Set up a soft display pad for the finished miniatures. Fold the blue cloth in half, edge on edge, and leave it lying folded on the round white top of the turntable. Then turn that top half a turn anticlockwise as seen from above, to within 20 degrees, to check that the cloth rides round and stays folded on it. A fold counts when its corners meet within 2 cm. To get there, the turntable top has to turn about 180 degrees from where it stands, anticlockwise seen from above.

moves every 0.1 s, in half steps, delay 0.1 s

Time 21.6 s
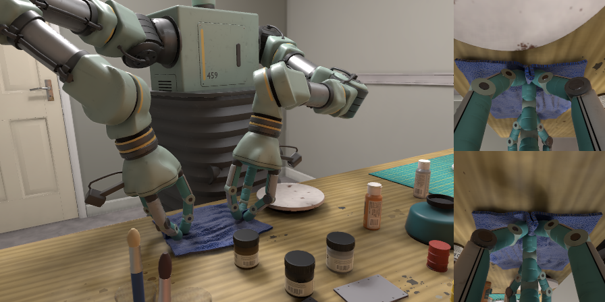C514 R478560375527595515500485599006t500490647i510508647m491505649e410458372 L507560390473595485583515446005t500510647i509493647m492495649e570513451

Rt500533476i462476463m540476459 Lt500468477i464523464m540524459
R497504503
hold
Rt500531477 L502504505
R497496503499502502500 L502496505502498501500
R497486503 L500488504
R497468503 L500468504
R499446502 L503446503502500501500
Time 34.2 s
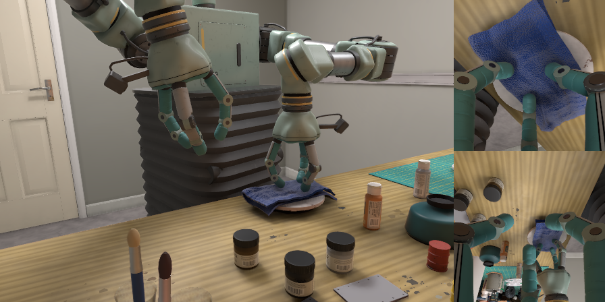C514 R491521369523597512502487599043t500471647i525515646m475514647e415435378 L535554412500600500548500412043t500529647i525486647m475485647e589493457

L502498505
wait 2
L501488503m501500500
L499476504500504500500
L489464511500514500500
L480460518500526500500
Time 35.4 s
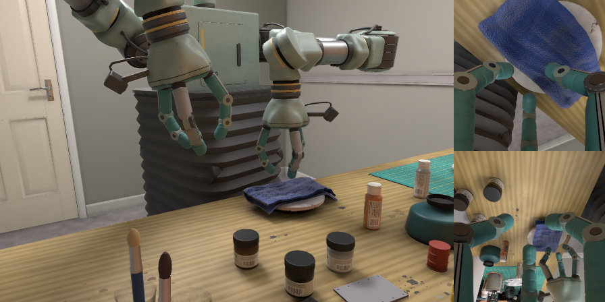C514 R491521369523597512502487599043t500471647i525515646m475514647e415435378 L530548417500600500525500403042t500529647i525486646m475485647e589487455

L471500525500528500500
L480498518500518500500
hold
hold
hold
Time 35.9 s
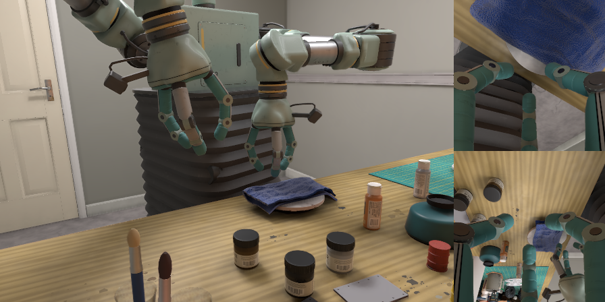C514 R491521369523597512502487599043t500471647i525515646m475514647e415435378 L524548422500600500505500400042t500529647i525486646m475485647e587486454

L501502503t500495500i497502500m504503500
L501508503i496502500
L501518503t500495500i496502500m505503500
L499524502t500495500i496502500m505503500
L499526502t500495500i496502500m505503500
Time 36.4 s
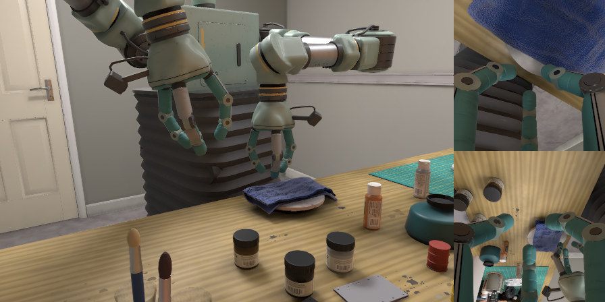C514 R491521369523597512502487599043t500471647i525515646m475514647e415435378 L524551422500600500505500400031t500523647i521488647m480489647e587488454

L499522502t500495500i496502500m505503500
L501516503t500495500i496502500m505503500
L501512503t500495500i496502500m505503500
L501510503t500495500i496502500m505503500
L499508502t500495500i496503500m505503500
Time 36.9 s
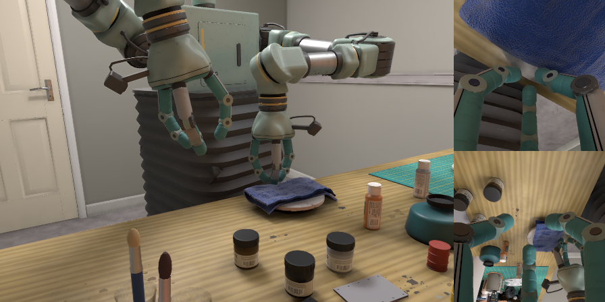C514 R491521369523597512502487599043t500471647i525515646m475514647e415435378 L524555422500600500505500400017t500515647i516491647m487493647e586491454

L499506502t500495500i496503500m505503500
L499504502t500495500i496503500m506503500
Lt500495500i495502500m506503499
Lt500495500i495502500m501501499
Lt500495500i495502500
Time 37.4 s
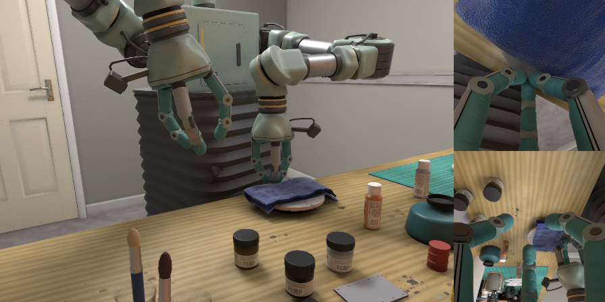C514 R491521369523597512502487599043t500471647i525515646m475514647e415435378 L524555422500600500505500400002t500507647i509495647m494494647e586492454

Lt500495500i495503500
Lt500494500i495503500
Lt500498499i498502499m502503499
Lt500489493i485510490m515511491
Lt500486490i480513486m520514487
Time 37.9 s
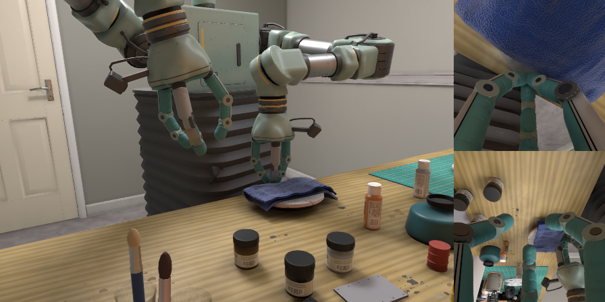C514 R491521369523597512502487599043t500471647i525515646m475514647e415435378 L524555421500600500505500400000t500504648i507494648m492494647e586491454

Lt500469475i463523461m537523462
hold
Li464522462
hold
L499502504500498500500i464522463
L495502502500494500500
L490500498500488500500
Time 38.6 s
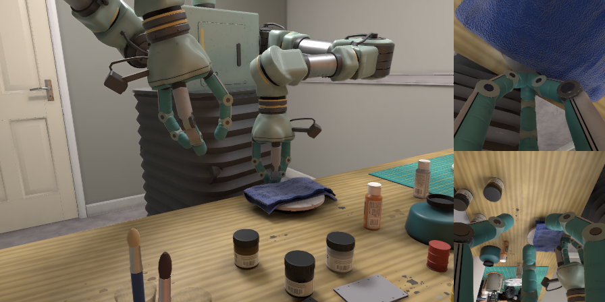C514 R491521369523597512502487599043t500471647i525515646m475514647e415435378 L524556421500600500506500400000t500504646i505495646m495495646e586492454

L484500492500476500500
L478500485500466500500
L474500479500458500500
L474500474500454500500
L475500471500452500500
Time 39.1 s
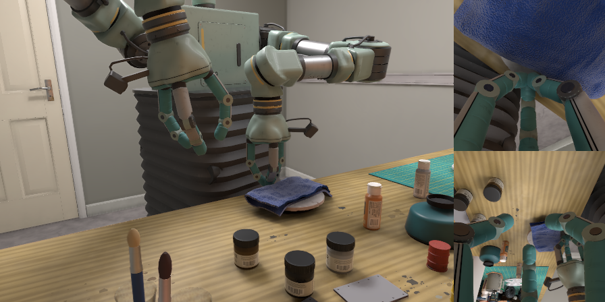C514 R491521369523597512502487599043t500471647i525515646m475514647e415435378 L521556419500600500523500403000t500503646i505495646m495495646e583493452

L480500468500450500500
L484500466500450500500
L488500465498450499500
L491500462498452499500
L495500464500452500500
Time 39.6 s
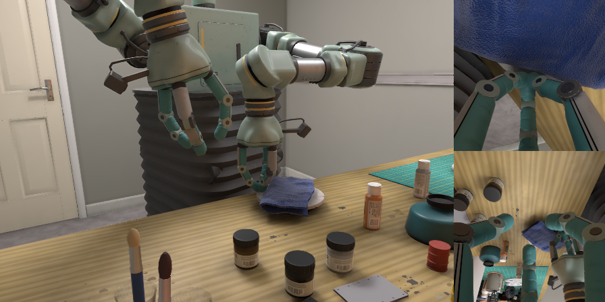C514 R491521369523597512502487599043t500471647i525515646m475514647e415435378 L517556412500600500556500417000t500503646i505495646m495495646e576496448

L500500461500452500500
L504500463499450502500
L510500465498450499500
L513500467498452499500
L518500466498452499500
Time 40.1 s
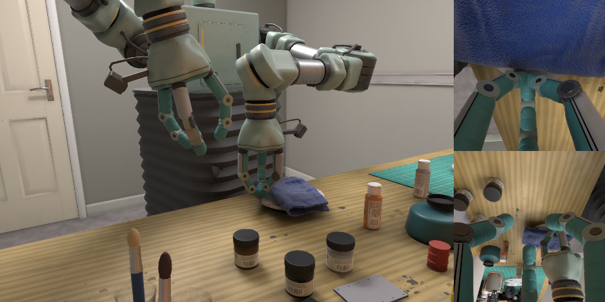C514 R491521369523597512502487599043t500471647i525515646m475514647e415435378 L517556403500600500583500445000t500503646i505495646m495495646e572498446

L521500468500452500500
L524500471500450500500
L527500474500450500500
L530500478500450500500
L534500479500452500500
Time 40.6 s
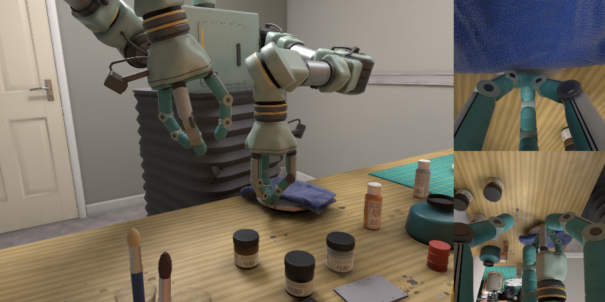C514 R491521369523597512502487599043t500471647i525515646m475514647e415435378 L521556396500600500596500474000t500503646i505495646m495495646e571499446

L536500484498452499500
L539500488498452499500
L540500492498450499500
L540500497500450500500
L539500500500452500500
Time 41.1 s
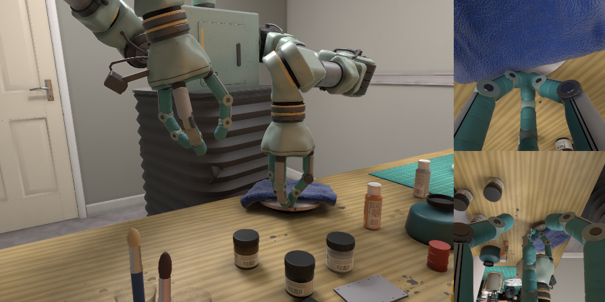C514 R491521369523597512502487599043t500471647i525515646m475514647e415435378 L529556392501600500600499509000t500503646i505495646m495495646e573501447

L539500505500452500500
L539500509500452500500
L536500512500456500500
L528500511500466500500
L518500509500476500500t500468475
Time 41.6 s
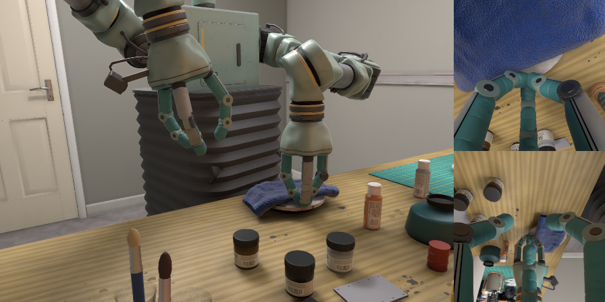C514 R491521369523597512502487599043t500471647i525515646m475514647e415435378 L538556393500600500589500545000t500503646i505495646m495495646e577503451

hold
L505500504
hold
hold
L501498503t500468476
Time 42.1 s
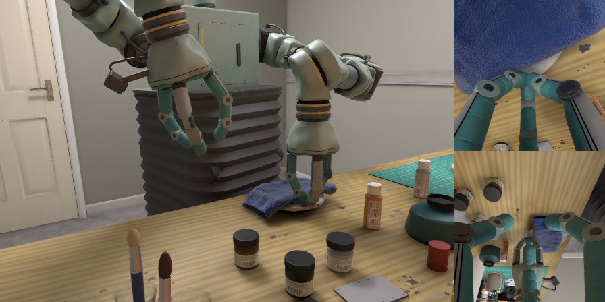C514 R491521369523597512502487599043t500471647i525515646m475514647e415435378 L539556394500600501586500552000t500503646i505495646m495495646e578503452

L501488503t500475481i470519470m530519471
L501474503t500499494i492506490m507506490e504478495
L502444505t500525500i519491499m481491499e514446493
L506420513t500530501i527485501m472485501e524420494
L518408537t500528502
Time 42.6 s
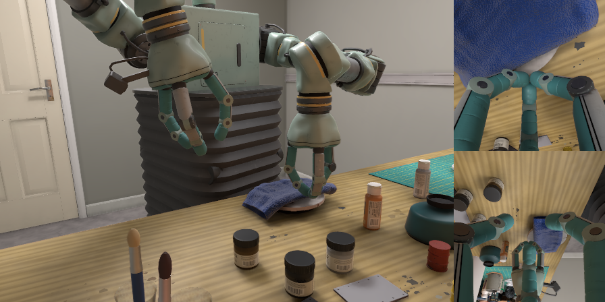C514 R491521369523597512502487599043t500471647i525515646m475514647e415435378 L539551394500600501586499552014t500516645i512493644m488493644e579500451

L531416564
L544432589t500506500
L552446602m498499500
L554454608
L554458608
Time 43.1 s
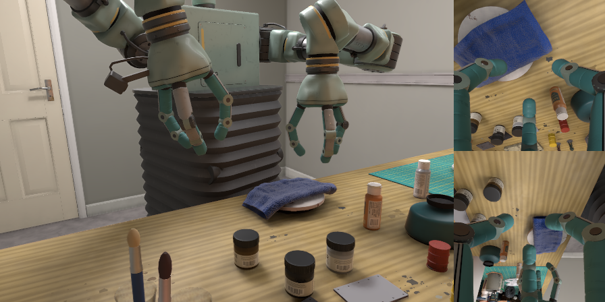C514 R492521369523597512502487599043t500471647i525515646m475514647e415435378 L547535409500600500586500552060t500538647i532481647m467481646e592488459

L552460602
L547464594
L536472572
L525480551
L513488527
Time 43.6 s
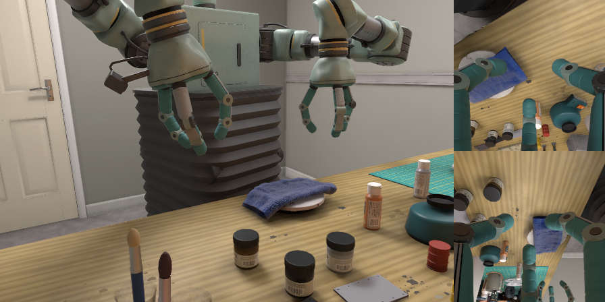C514 R491521369523597512502487599043t500471647i525515646m475514647e415435378 L557528428500600500586500552060t500538647i532481647m467481646e606484475

hold
L500498504500500500500
hold
hold
hold
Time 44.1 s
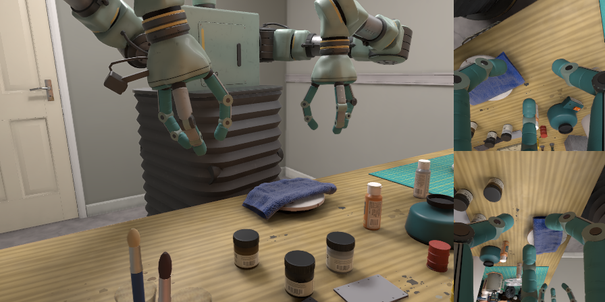C514 R491521369523597512502487599043t500471647i525515646m475514647e415436378 L558527430500600500586500552060t500538647i532481647m467481646e608483477

hold
hold
hold
hold
hold
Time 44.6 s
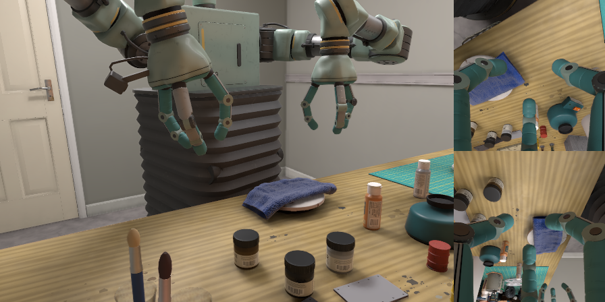C514 R491521369523597512502487599043t500471647i525515646m475514647e415435378 L558527430500600500586500552060t500538647i532481647m467481646e608483477

done
